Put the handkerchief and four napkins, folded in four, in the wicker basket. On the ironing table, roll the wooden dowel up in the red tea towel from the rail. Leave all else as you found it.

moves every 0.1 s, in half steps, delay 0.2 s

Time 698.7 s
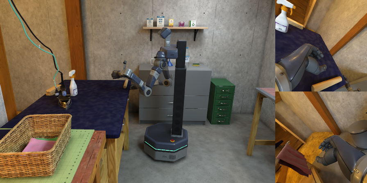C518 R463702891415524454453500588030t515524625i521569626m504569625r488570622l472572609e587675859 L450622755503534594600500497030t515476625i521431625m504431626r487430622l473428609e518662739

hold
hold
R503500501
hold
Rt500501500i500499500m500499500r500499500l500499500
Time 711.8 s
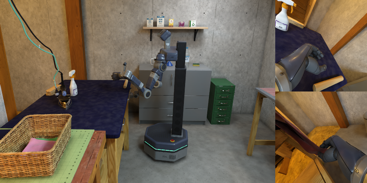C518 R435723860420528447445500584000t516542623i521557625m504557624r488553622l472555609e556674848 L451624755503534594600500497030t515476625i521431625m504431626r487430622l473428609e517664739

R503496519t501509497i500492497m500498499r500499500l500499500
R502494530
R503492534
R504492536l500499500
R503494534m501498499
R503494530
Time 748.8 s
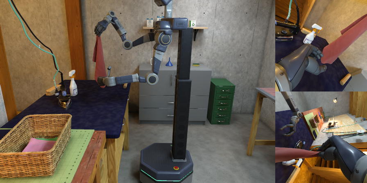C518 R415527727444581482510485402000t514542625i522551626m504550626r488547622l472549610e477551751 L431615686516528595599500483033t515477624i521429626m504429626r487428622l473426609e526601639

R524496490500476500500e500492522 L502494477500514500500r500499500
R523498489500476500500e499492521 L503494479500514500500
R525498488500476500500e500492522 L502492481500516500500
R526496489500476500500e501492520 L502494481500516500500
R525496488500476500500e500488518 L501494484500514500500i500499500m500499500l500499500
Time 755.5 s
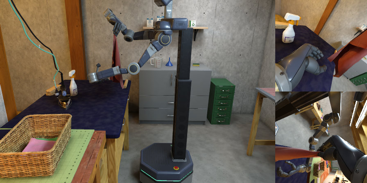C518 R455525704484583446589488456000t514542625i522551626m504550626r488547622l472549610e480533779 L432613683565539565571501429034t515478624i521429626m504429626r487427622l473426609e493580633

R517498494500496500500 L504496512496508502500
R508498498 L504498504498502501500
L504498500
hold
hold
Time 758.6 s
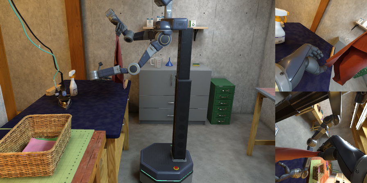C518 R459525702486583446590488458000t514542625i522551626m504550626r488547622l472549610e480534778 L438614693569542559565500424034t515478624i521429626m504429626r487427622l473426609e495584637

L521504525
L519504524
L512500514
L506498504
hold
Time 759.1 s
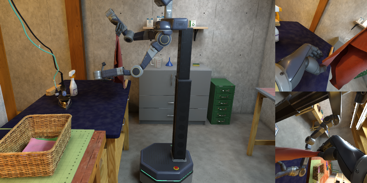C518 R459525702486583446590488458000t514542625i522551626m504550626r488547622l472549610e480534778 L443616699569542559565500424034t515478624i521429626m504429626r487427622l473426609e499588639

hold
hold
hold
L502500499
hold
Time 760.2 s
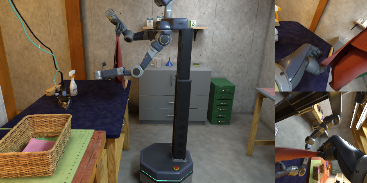C518 R459525702486583446590488458000t514542625i522551626m504550626r488547622l472549610e480534778 L443616699569542559565500424034t515478624i521429626m504429626r487427622l473426609e499588639

L509500496t500496500i500506500m500505500r500505500l500505500
L507500496r500505500l500505500
L507498496t500493500i500506500m500505500
L507498496t500496500i500506500m500505500r500505500l500505500
L507500496t500496500m500505500r500504500l500504500
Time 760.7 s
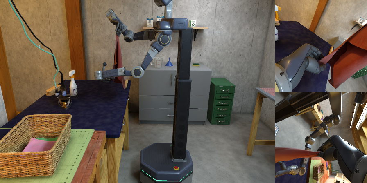C518 R459525702486583446590488458000t514542625i522551626m504550626r488547622l472549610e480534778 L444616698569542559565500424021t515472624i521436626m504435625r487436622l473434609e501589639

Lt500496500m500504500
L504498498t500496499i500503499m500501499
Lt500498500i500504500m500504500r500504500l500503500
Lt500496500i500505500m500505500r500505500l500505500
Li500505500r500506500l500505500
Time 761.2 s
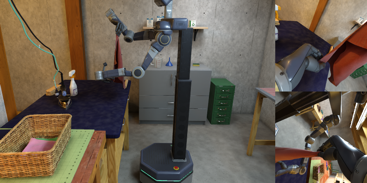C518 R459525702486583446590488458000t514542625i522551626m504550626r488547622l472549610e480534778 L445616698569542559565500424008t515465624i521443625m504441625r487441622l473439609e502589638

Lt500496500i500506500m500506500r500506500l500505500
Lt499496500i500505499m500505500r500506500l500505500
Lt499496500i500506499m500505500r500506500l500505500
Lt500495500m500505500l500506500
Lt500493500
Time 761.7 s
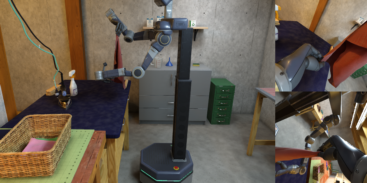C518 R459525702486583446590488458000t514542625i522551626m504550626r488547622l472549610e480534778 L445616698569542559565500424000t515462625i521449626m504449626r487450622l472446609e502589638

Li499503499m500501499
Lt501490497i499506498m500503498
Lt502485494i499509496m501505497
Lt502479493i498513495m501507497
Lt502479493
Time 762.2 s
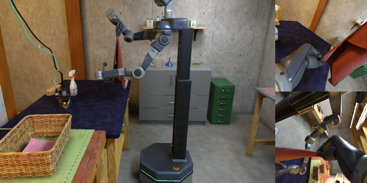C518 R459525702486583446590488458000t514542625i522551626m504550626r488547622l472549610e480534778 L445616698569542559565500424000t514461626i522449626m503451626r487453622l473452609e502589638

hold
hold
hold
hold
hold
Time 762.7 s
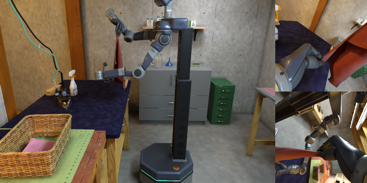C518 R459525702486583446590488458000t514542625i522551626m504550626r488547622l472549610e480534778 L445616698569542559565500424000t514460626i520449626m504451626r487453622l473452609e502589638

hold
hold
hold
hold
hold
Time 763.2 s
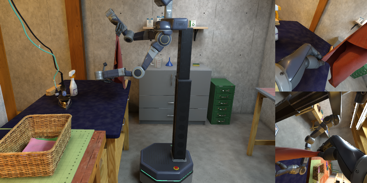C518 R459525702486583446590488458000t514542625i522551626m504550626r488547622l472549610e480534778 L445616698569542559565500424000t514460626i520449626m504451626r487453622l473452609e502589638

hold
hold
hold
R501504529504508496500e511500523 L498474474494504510500
R497508557507516492500e523492551 L495448449490506521500e494488470
R496510569507518492500e529486559 L494440443487506524500
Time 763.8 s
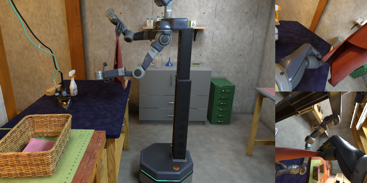C518 R459525703486583446590488457000t514542625i522551626m504550626r488547622l472549610e480534778 L445615697569543558564500423000t514460626i520449626m504451626r487453622l473452609e502589638

R495510567507518492500e530494552 L496442446486508522500
R495508563509520491500 L493440450488508521500
R495510558509520491500 L495442453488508521500
R495512554508518489500 L494442456486506522500
R493514550506518490500e525494532 L495444458486506522500
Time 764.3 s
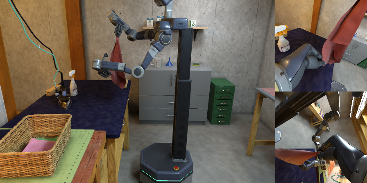C518 R457529723484589457578484439000t514542625i522551626m504550626r488547622l472549610e489533794 L442598680560566546558504419000t514460626i520449626m504451626r487453622l473452609e499585629

R493514546507518492500e529478537 L496444464488508521500
R495512540509518491500e525486528 L497442470489508523500
R495512531509518491500e514494515 L497442477489508523500
R494514523507518492500e512500512 L497444481488508521500e480470477
R494516514507518492500 L498444487486506522500e480464468
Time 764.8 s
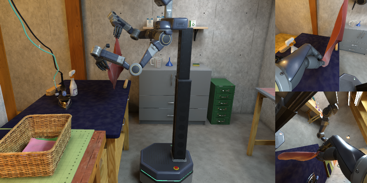C518 R455533734485593465565482426000t514542625i522551626m504550626r488547622l472549610e495531802 L439585671547581535552506415000t514460626i520449626m504452626r487453622l473452609e496581625

R494516510507518492500 L498444492488506521500e481464467
R493514504505520488500 L499444498492510524500e481462471
R494516501503520487500 L500444500495512527500e483466479
R493516499501518488500 L501444502496514529500e485466483
R495518498501518488500 L501446502496514529500e486464480
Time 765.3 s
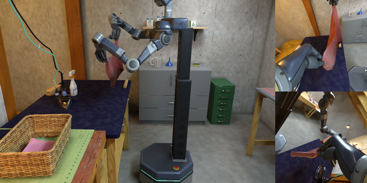C518 R452538738490596473547481414000t514542625i522551626m504550626r488547622l472549610e498532805 L437568668527594522542509410000t514460626i520449626m504452626r487453622l473452609e490570616

R493518499500520487500 L500446504495514527500e486466485
R494518496500518487500 L500446504497514526500e483468493
R494518496501518488500 L501446506498514528500
R494520496501518488500 L502446508496514529500
R493522495500518487500 L504446512496514529500
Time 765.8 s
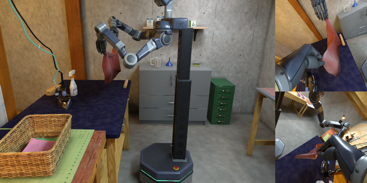C518 R450543738497597475529477407000t514542625i522551626m504550626r488547622l472549610e500535806 L436554669504599516526515405000t513460626i520449626m504452626r487453622l473452609e487561613

R493522495500518487500 L503446514496512529500
R495522494501520488500 L502446517495512527500
R494522492501520488500 L502446517495514527500
R493522490501518488500 L502448521496514529500
R493524490500518487500 L503448528496514529500
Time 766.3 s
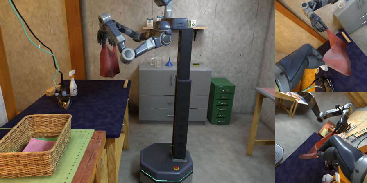C518 R447550736505597475508475403000t514541625i522551626m504550626r488547622l472549610e501538806 L434539673479597513509515402000t513460626i520449626m504451626r487453622l473452609e482553614

R494524487500518487500 L504448531496514529500
R494522487501518488500 L504452531497512526500
R497514490501512493500 L503470521498508514500
hold
L504500498501500502500
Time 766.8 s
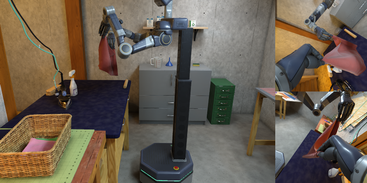C518 R445556733512596474490476404000t514541625i522551626m504550626r488547622l472549610e501541806 L434526681459590514495512401000t513460626i520449626m504451626r487453622l473452609e478545617

L503500496
hold
hold
hold
hold
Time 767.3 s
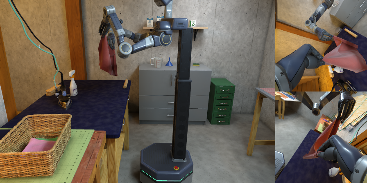C518 R445556733512596475490476404000t514541625i522551626m504550626r488547622l472549610e501541806 L434526681458590514495513401000t513460626i520449626m504451626r487453622l473452609e478546617

hold
hold
hold
hold
hold
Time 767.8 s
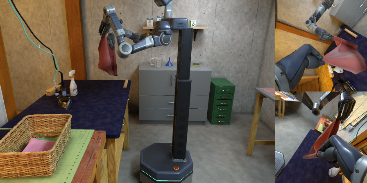C518 R445556733512596475490476404000t514541625i522551626m504550626r488547622l472549610e501541806 L434526681458590514495513401000t513460626i520449626m504451626r487453622l473452609e478546617

hold
hold
hold
hold
hold
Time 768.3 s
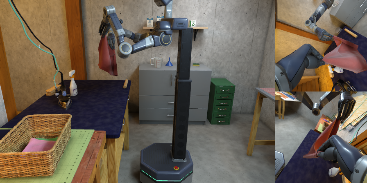C518 R445556733512596475490476404000t514541625i522551626m504550626r488547622l472549610e501541806 L434526681458590514495513401000t513460626i520449626m504451626r487453622l473452609e478546617

hold
hold
hold
hold
hold
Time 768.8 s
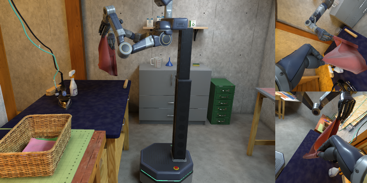C518 R445556733512596475490476404000t514541625i522551626m504550626r488547622l472549610e501541806 L434526681458590514495513401000t513460626i520449626m504451626r487453622l473452609e478546617

hold
hold
hold
hold
hold
hold
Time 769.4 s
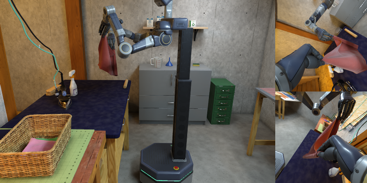C518 R445556733512596475490476404000t514541625i522551626m504550626r488547622l472549610e501541806 L434526681458590514495513401000t513460626i520449626m504451626r487453622l473452609e478546617

hold
R504508489
R504518480
R502522477
R502520477
R502512486t502509496i499497498m500501498r499505500l499505500
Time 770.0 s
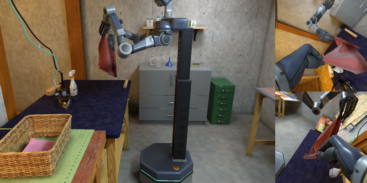C518 R445560730512596475490476404000t514541625i522551626m504550626r488547622l472549610e500543805 L434526681458590514495513401000t513460626i520449626m504451626r487453622l473452609e478546617

Rt501494499i499509500m500511500r499515501l498514501
Rt501484499i499517500m500518500r499519500l499519500
Rt501481500i499518500m500517500r501514500l501517500
R504498498i500512500m500510500r501510499
Rt500494500i500504499l501505499
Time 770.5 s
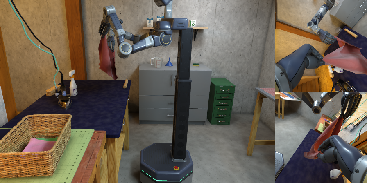C518 R445561728512596475490476404021t515530624i521565626m504566625r487565622l471567610e500544804 L434526681458590514495513401000t513460626i520449626m504451626r487453622l473452609e478546617

Rt500499500
hold
hold
hold
hold
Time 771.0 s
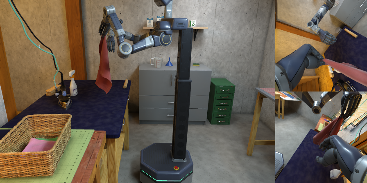C518 R445561728512596475490476404031t515524624i521569625m504569625r488570621l472572609e500544804 L434526681458590514495513401000t513460626i520449626m504451626r487453622l473452609e478546617

hold
hold
R503490521501508493500r500501500l500501500
R503480543503514487500t500499500i500501500m500501500
R502478548504518485500r500501500
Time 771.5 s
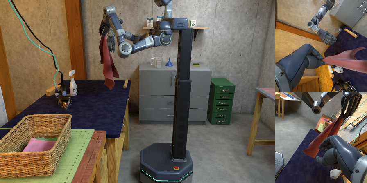C518 R445560730513596475487476404031t515524624i521569625m504569625r488570621l472572609e501544805 L434526681458590514495513401000t513460626i520449626m504451626r487453622l473452609e478546617

R502482544503518483500t500498500i500502500m500502500r500501500l500501500e512478514
R502488532503518483500r500501500
R501492520504518485500
R500498509497518484500
R502502504490520485500
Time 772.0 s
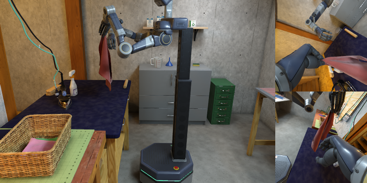C518 R445556740524594474468482407034t515522624i521571625m504571625r487571621l472573609e504540809 L434526681458590514495513401000t513460626i520449626m504451626r487453622l473452609e478546617

R501506502488520484500
R501508502486518485500
R501514502486520485500
R500516500486520485500
R502520499486520485500
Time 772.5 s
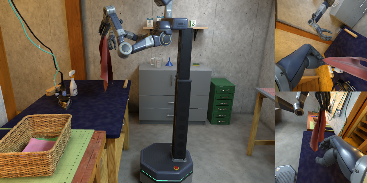C518 R445558741531585458448478418035t515522624i521571625m504571625r487572621l472573609e509546811 L434526681458590514495513401000t513460626i520449626m504451626r487453622l473452609e478546617

R502522499486520485500e520526504
R499526498486518485500e519524502
R499530498486518485500
R500534496488520484500
R500536496488520486500
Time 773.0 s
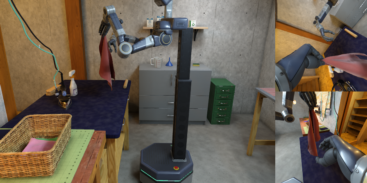C518 R444565740534573441430477432035t515522624i521571625m504571625r487572621l472573609e515554811 L434526681458590514495513401000t513460626i520449626m504451626r487453622l473452609e478546617

R499538494487520487500
R499544494486520485500
R498548492486520485500e522536489
R497550490486520485500
R499556489488520484500
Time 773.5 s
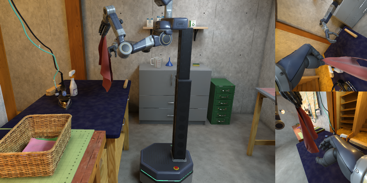C518 R443576738531559425415481450035t515522624i521571625m504571625r487572621l472573609e523566809 L434526681458590514495513401000t513460626i520449626m504451626r487453622l473452609e478546617

R498560487488520484500
R497562486487518487500
R498566483487518487500e522538476
R497570481488520484500
R499572480488520484500
